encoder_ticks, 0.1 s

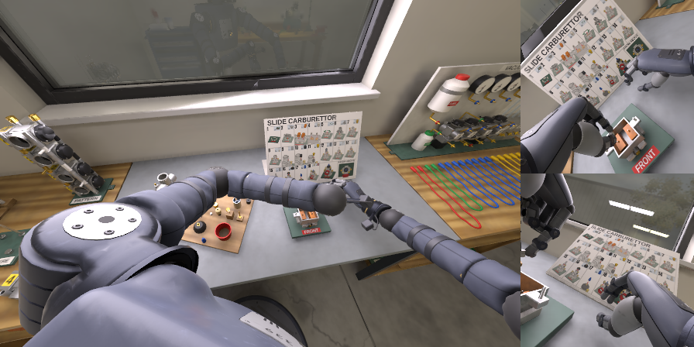R joints 65 22 -106 56 29 33 60, 625 24 47, 12 68 -72, 49 59 64, 23, tips 15 28 124, 23 65 125, 6 66 125, -10 41 66, -22 39 59. L joints 52 21 -72 112 20 -114 97, 481 66 106, -1 0 -100, -88 -48 1, 0, tips 15 -36 125, 16 -55 126, 6 -44 69, -10 -41 61, -21 -40 55. Torso joints 722. Base. Head 32 48. Camera 117 42 632, 56 36 -74, 54 -84 0
2792,2294,844,2689,2374,2425,2725,23,15,28,124,23,65,125,6,66,125,-10,41,66,-22,39,59,2638,2286,1233,3328,2272,750,3149,0,15,-36,125,16,-55,126,6,-44,69,-10,-41,61,-21,-40,55,722,0,0,2048,2417,2594

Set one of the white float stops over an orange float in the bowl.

2793,2295,845,2692,2374,2422,2725,23,15,28,124,23,65,125,6,65,125,-10,41,66,-21,39,59,2636,2261,1214,3268,2251,794,3153,0,16,-42,123,17,-49,124,6,-44,69,-10,-41,61,-21,-40,55,722,0,0,2048,2417,2594
